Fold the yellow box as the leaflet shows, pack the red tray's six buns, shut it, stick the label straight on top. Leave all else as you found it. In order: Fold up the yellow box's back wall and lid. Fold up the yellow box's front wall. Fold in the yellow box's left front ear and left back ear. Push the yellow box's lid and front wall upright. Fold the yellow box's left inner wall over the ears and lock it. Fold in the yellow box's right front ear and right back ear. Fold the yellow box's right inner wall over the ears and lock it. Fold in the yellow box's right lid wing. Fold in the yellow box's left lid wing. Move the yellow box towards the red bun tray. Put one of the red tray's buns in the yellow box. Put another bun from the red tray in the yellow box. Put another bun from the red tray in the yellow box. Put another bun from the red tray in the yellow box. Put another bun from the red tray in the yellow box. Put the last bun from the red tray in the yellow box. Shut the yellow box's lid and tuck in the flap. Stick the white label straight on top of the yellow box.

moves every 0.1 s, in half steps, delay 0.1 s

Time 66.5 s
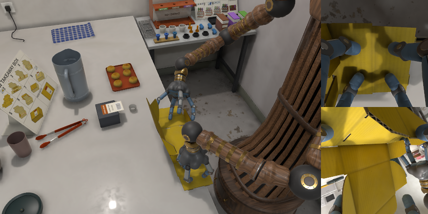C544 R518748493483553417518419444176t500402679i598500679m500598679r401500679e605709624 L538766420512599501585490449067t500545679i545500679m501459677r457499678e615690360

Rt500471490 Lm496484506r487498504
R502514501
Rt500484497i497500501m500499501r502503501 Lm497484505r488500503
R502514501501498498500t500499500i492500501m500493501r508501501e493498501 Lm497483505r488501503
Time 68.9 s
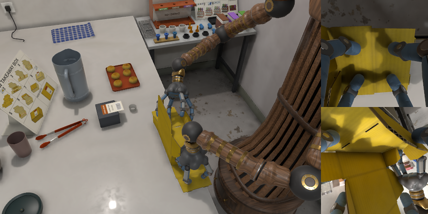C544 R518751493490557418533424444158t500413679i591500679m500590679r411499679e598705625 L537766418510599500586491450070t500545679i545500679m498456679r453500680e615690359

Rt500493499 Lr499502500
R502498496498498499500t500492499r504507501 Lm512478505
R498494499500500500500t500492499 Lr499501501
R494494493501496498500t500492499r503506501 Lm511477505
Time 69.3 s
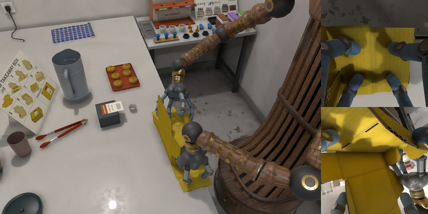C544 R518750494490557418533424443159t500412679i592500679m500590679r411500679e598705625 L537766418510599500586491450070t500545679i545500679m501455678r454501679e615690359

R490496484502492496500t500493499i499500500 Lr499500501
R490498480503490495500i498501500
R491500476503490495500 Lr498499500
R493500472503488493500r503504501 Lr498498500
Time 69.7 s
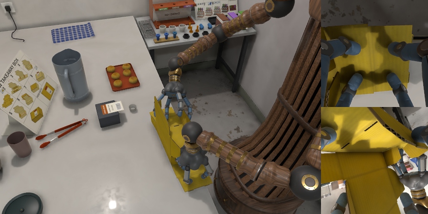C544 R515749492494558419533424443164t500407678i592498678m500590679r410501679e593703624 L537766418511599500586491450070t500545679i545500679m502455678r455502679e615690359

R495502473503488493500t500497500i498503501r504504500 Lm506477506r498497500
R500510480503490495500r504503500
R506516487t500499501 Lr499497501
R507514490t500498500r505503501 Lm503476506
